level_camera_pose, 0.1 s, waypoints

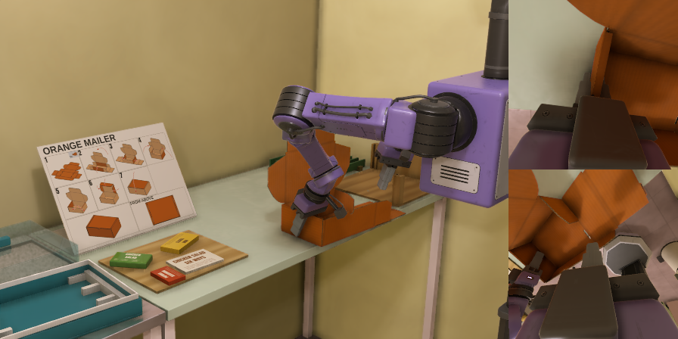R 379 612 1900, -26 96 12, 95 23 22, 0. L 132 710 1788, -29 90 32, 73 0 68, 13. Base. Camera 1554, 0 29 96, 100 -1 0
R595653725474596512595523522000 L533678697471590532573500568013 B500500500

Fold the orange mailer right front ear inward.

R605653715469594511595531503000 L533679697468589533573500569004
